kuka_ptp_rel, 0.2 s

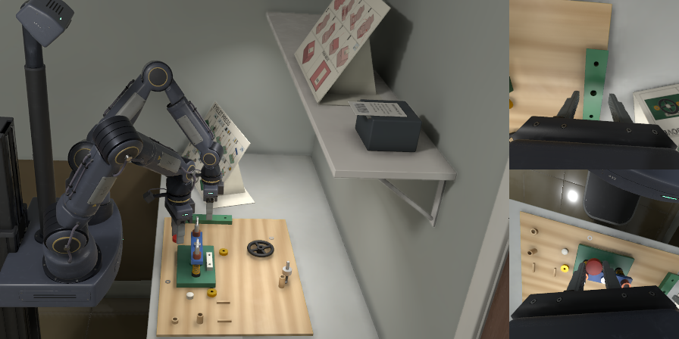R joints -9 26 24 118 -34 55 36, 351 -72 160, 0 0 -100, -34 94 0, 31. L joints 0 39 -7 105 -26 37 13, 457 246 48, 0 0 -100, 3 100 0, 55. Torso joints 521. Base. Camera 354 -1588 1190, 12 88 -47, 99 -9 8

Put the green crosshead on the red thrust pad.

R: PTP_REL {A1 -1.41, A2 6.63, A3 0.39, A4 -7.13, A5 -2.24, A6 1.84, A7 3.28}
R: GRIP(30.0)
L: PTP_REL {A1 0.00, A2 0.01, A3 -0.02, A4 0.05, A5 -0.02, A6 -0.07, A7 0.02}
